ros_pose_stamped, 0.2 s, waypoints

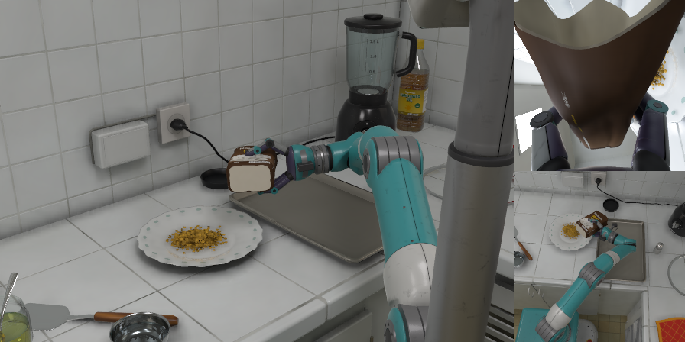R 567 -124 143, 51 86 -7, -14 0 -99, 53, tips 0 -34 121, 10 34 123, -10 34 123. Camera -284 603 608, 70 -60 -39, -66 -75 -1
pose: {position: {x: 0.5673, y: -0.1243, z: 0.1426}, orientation: {x: -0.693, y: 0.236, z: -0.139, w: 0.667}}
gripper: {position: 0.0532}
thumb: {thumb_x: 0.0000, thumb_y: -0.0336, thumb_z: 0.1213}
index: {index_x: 0.0097, index_y: 0.0339, index_z: 0.1231}
middle: {middle_x: -0.0097, middle_y: 0.0341, middle_z: 0.1231}

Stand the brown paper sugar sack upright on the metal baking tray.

pose: {position: {x: 0.5518, y: -0.1748, z: 0.1413}, orientation: {x: -0.742, y: 0.102, z: -0.304, w: 0.589}}
gripper: {position: 0.0384}
thumb: {thumb_x: 0.0000, thumb_y: 0.0017, thumb_z: 0.1086}
index: {index_x: 0.0097, index_y: 0.0029, index_z: 0.1149}
middle: {middle_x: -0.0097, middle_y: 0.0031, middle_z: 0.1149}
